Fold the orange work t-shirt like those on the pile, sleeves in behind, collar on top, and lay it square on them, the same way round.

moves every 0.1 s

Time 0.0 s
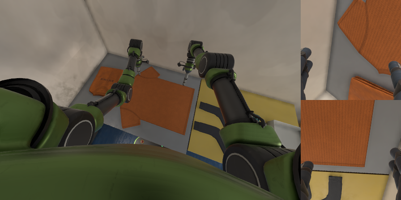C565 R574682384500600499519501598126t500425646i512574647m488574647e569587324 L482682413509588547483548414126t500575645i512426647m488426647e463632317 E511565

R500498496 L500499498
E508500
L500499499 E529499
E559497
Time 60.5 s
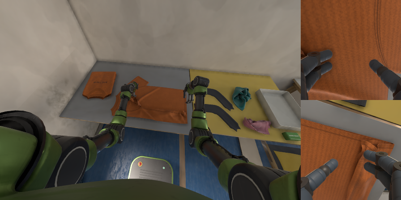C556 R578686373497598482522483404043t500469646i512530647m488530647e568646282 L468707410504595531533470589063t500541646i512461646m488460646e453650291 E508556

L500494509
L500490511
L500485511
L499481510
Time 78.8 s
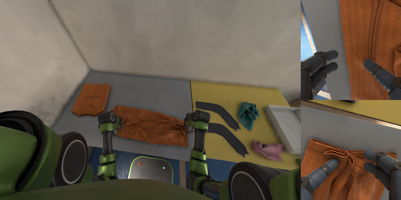C556 R575706318496596473515474405043t500469646i512530647m488530647e559660233 L443704310496594466533533588044t500531646i512470647m488470647e454657229 E508556

R499481493 L500482497
R499477494 L500478499
R499472494t500499500 L500473502
R499469495 L500471505
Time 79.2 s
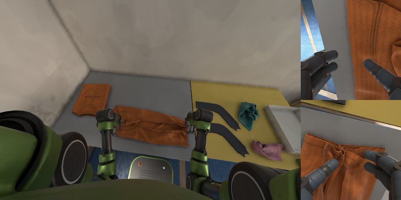C556 R574699316496596473515474405043t500469646i512530647m488530647e559660232 L443697310496594466533533588044t500531646i512470647m488470647e454658231 E508556

R500470497 L501473506
R500476498 L501478505
R500485499 L500486503
hold
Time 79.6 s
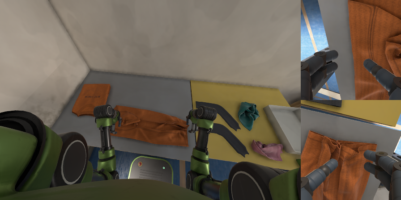C556 R574690315496596473515474405044t500469646i512530647m488530647e559660234 L443689312495594466533533588044t500531646i512470647m488470647e453659235 E508556

L500498499
hold
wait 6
R499499499500499500500 L503500499500501500500
R499500501501498500500 L507500499501503500500
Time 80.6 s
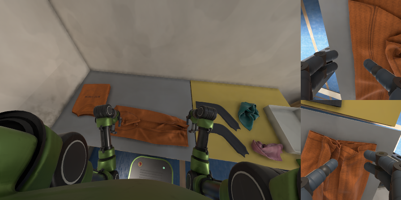C556 R574690315496596473515474405044t500469646i512530647m488530647e559660235 L443689312495594466533533588044t500531646i512470647m488470647e453659235 E508556

R499500503501495501500 L513501500502506499500
R499501505502491501500m500501500 L520501500502509498500t500501500
R499501506503488501500 L528502500503513498500
R498502508504486501500 L534502500504515497500
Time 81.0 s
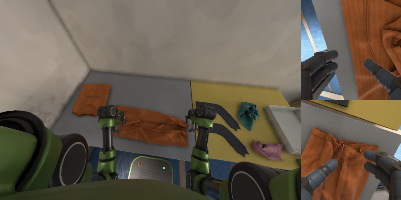C556 R574690317498597475525476406044t500469646i512530647m488530647e560660236 L450689313493595469543531585044t500531646i512470647m488470647e451658234 E508556

R498502508504484501500 L537503501504517496500
R498502509504483502500t500499500i500501500 L538503501504517496500i500499500m500499500
R498502509504483502500 L539503501504518496500
R498502510504484502500 L539503501504518496500
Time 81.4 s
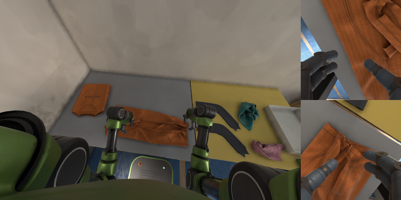C556 R573691321501598479544481413045t500468646i512531647m488530647e560660238 L464691314491597476562525575045t500531646i512470647m488470647e448658233 E508556

R498502509504484501500 L539502501505518496500
R498502509504484501500m500501500 L538502501505517496500t500501500
R498502508504483502500 L539502501504517496500
R498502509504483502500 L538503501504517496500
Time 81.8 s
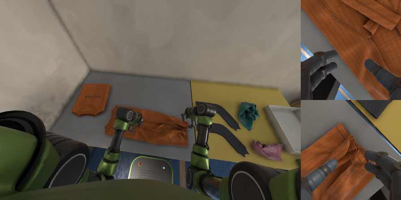C556 R573692325503599485562486423046t500468646i512531647m488531647e561660240 L478692315490598483578518560046t500532646i512469647m488469647e445658235 E508556

R499503509504483502500 L538503501504518496500
R499502510504484501500t500499500i500501500 L538503500504518496500i500499500m500499500
R498502509504484501500 L539503501504517496500
R498502509504484502500 L538503501504517496500
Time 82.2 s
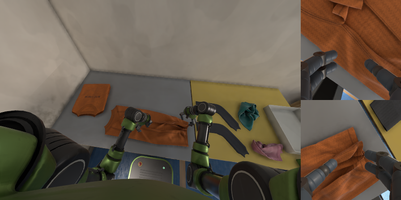C556 R572693328505599490577490437046t500468646i512531647m488531647e561660243 L492693315491599490590512541046t500532646i512469647m488469647e444659239 E508556

R498502509505483502500 L538503501504517496500
R498502509504484502500m500501500 L536502501504517496500t500501500
R498502507504486501500 L532502500504515497500
R498501506503488501500 L527501500503513497500
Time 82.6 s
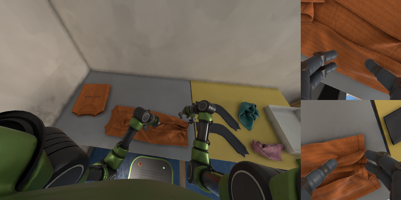C556 R571694332504600496589495454047t500467646i512532647m488532647e562659245 L506694316494600497597507522047t500533646i512469647m488469647e446660245 E508556

R499501504502492501500 L519502500502509498500
R499500503501495501500 L512500500502506498500
L505500500
hold
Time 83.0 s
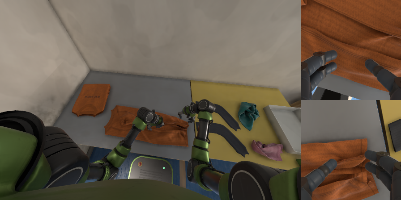C556 R571695334503600498592497461047t500467646i512532647m488532647e563659247 L512695316496600500599504513047t500533646i512469647m488469647e447660247 E508556

L500500499
hold
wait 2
R499499499 B500499500
R498499500 B500498500
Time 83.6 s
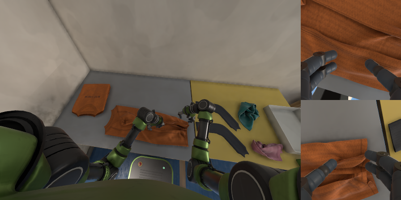C556 R571694333503600498592497461047t500467646i512532647m488532647e563659247 L512695316496600500599504513047t500533646i512469647m488469647e447660247 E508556

R497499500 B499497500
R496500501 B499496500
R494500501 B499495500
R493499502 B498494500
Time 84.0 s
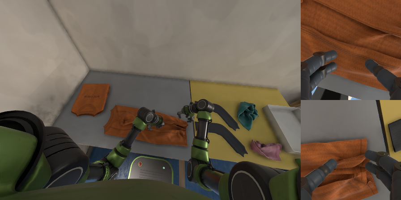C556 R569695334503600498592497461047t500467646i512532647m488532647e562659247 L512695316496600500599504513047t500533646i512469647m488469647e447660247 E508556

R492499503 B498493500
R492499503 B498492500
R491500503 B498491500
R490500503 B497490500
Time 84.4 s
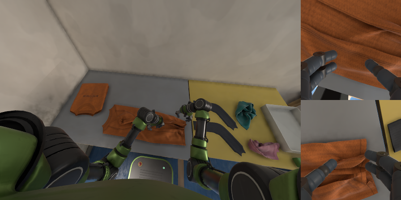C556 R566695336503600498592497461047t500467646i512532647m488532647e562659248 L512695316496600500599504513047t500533646i512469647m488469647e447660247 E508556

R489499504 B497489500
R488499504 B497489500
R487499505 B497488500
R486499505 B497487500
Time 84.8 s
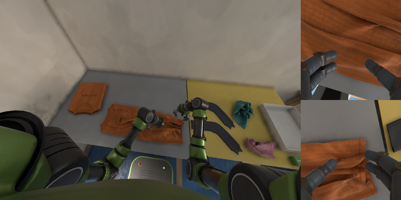C556 R562695338503600498592497461047t500467646i512532647m488532647e561659249 L512695316496600500599504513047t500533646i512469647m488469647e447660247 E508556

R485499505 B497487500
R485500505 B497486500
R484500506 B496485500
R484499506 B496485500
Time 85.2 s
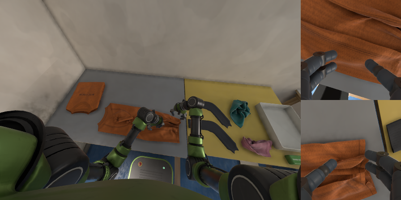C556 R556695340503600498592497461047t500467646i512532647m488532647e561659250 L512695316496600500599504513047t500533646i512469647m488469647e447660247 E508556

R484499505 B496485500
R483499506 B496484500
R482499507 B496484500
R482499507 B496484500
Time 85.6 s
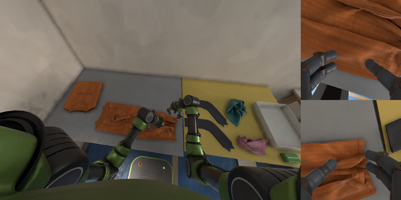C556 R550694343503600498592497461047t500467646i512532647m488532647e560658253 L512695316496600500599504513047t500533646i512469647m488469647e446660247 E508556

R482500506 B496484500
R482500506 B496484500
R482499506 B496484500
R482499507 B496483500
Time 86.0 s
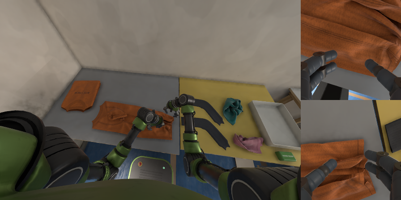C556 R544695345503600498592496461047t500467646i512532647m488532647e558658255 L512695316496600500599504513047t500533646i512469647m488469647e446660247 E508556

R482499507 B496483500
R483499507 B496484500
R483499506 B496484500
R483499506 B496484500
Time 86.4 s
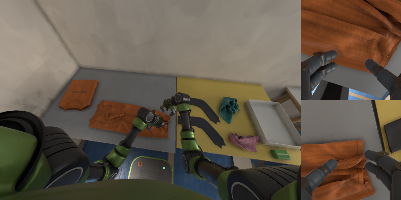C556 R537694348503600498592497461047t500467646i512532647m488532647e557657258 L512695316496600500599504513047t500533646i512469647m488469647e446660247 E508556

R483499506 B496485500
R484500506 B496486500
R484500505 B496486500
R485499505 B497486500
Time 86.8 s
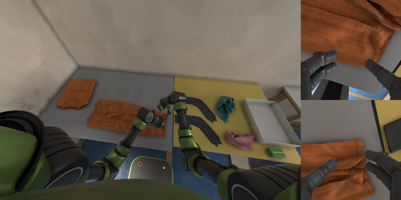C556 R531695350503600498592497461047t500467646i512532647m488532647e556656261 L512695316496600500599504513047t500533646i512469647m488469647e447660247 E508556

R486499505 B497487500
R487499505 B497487500
R487499505 B497488500
R488499504 B497489501
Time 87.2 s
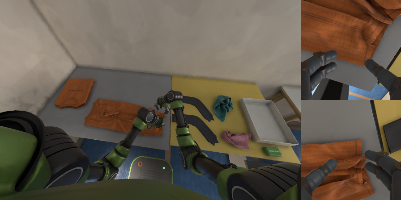C556 R527694352503600498592497461047t500467646i512532647m488532647e555656263 L512695316496600500599504513047t500533646i512469647m488469647e447660247 E508556

R488500504 B497490500
R489500503 B498491500
R490499503 B498492500
R492499503 B498492500
